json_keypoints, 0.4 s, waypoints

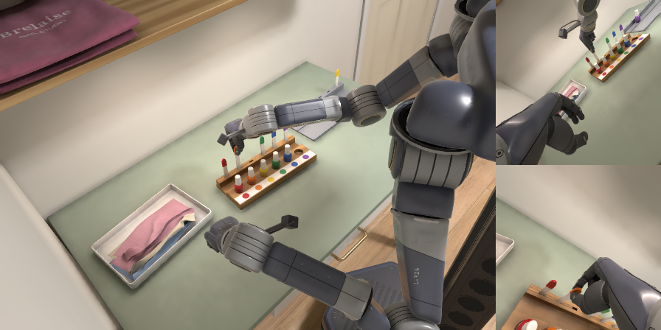R 602 33 122, 12 -4 -99, 89 -43 12, 0, tips 15 37 124, 17 51 125, 6 45 63, -10 43 56, -22 42 51. L 394 349 158, 8 -4 -100, -86 50 -9, 21, tips 15 -28 124, 23 -65 125, 6 -65 125, -10 -40 66, -21 -39 59. Base. Camera 64 702 895, 43 -57 -70, -84 -53 -8
{"right": {"points": [588.2, 37.4, 240.7, 593.2, 36.9, 120.4, 611.1, 28.3, 122.8], "thumb": [15.3, 37.5, 123.7], "index": [16.6, 51.4, 125.3], "middle": [6.4, 44.9, 62.6], "ring": [-10.4, 43.2, 55.6], "little": [-21.8, 41.6, 50.9]}, "left": {"points": [384.4, 354.0, 277.1, 375.8, 359.4, 155.8, 411.5, 338.8, 159.4], "thumb": [14.8, -28.4, 123.9], "index": [23.5, -64.7, 125.2], "middle": [6.2, -64.8, 125.1], "ring": [-9.8, -40.0, 66.1], "little": [-21.5, -39.1, 59.4]}, "base": [0.0, 0.0, 0.000]}

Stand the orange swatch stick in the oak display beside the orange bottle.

{"right": {"points": [587.6, 36.9, 238.4, 592.4, 36.4, 118.1, 610.7, 27.6, 120.6], "thumb": [18.9, 56.7, 116.0], "index": [20.6, 32.3, 116.4], "middle": [6.4, 44.9, 62.4], "ring": [-10.1, 42.7, 55.7], "little": [-21.2, 41.1, 51.4]}, "left": {"points": [384.5, 354.1, 277.1, 375.8, 359.6, 155.7, 411.6, 338.9, 159.3], "thumb": [14.6, -28.4, 124.3], "index": [23.6, -65.5, 125.1], "middle": [6.2, -65.4, 125.0], "ring": [-9.8, -39.9, 66.2], "little": [-20.9, -39.4, 58.7]}}
